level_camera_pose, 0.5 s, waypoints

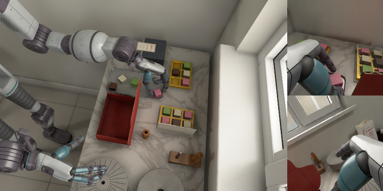R -143 819 188, 71 50 50, 62 -11 -78, 119, tips 21 -14 152, 30 130 154, 6 130 155. L 111 959 520, 18 82 -55, -95 -1 -32, 25, tips 21 -27 153, 22 -90 155, 9 -55 93. Base. Camera 1792, 4 89 46, 100 -5 0
R464705297571550550562489422119t500500500i500500500m500500500 L528740380518582445405499468025t500500500i500500500m500500500 B500500500

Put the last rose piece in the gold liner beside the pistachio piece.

L528741380518582445405499468018t500494500i500506500
